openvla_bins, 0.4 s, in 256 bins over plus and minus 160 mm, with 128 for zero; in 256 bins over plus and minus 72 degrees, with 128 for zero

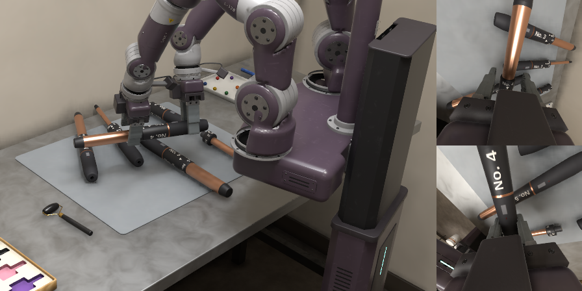R -68 -44 1812, 5 98 21, -35 -18 92, 34. L -211 -35 1750, -18 67 72, -32 -73 61, 56. Base. Camera 1814, 7 -87 -49

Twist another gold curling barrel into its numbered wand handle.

127 127 130 128 126 127 65 126 105 107 114 144 132 151 128 128 128
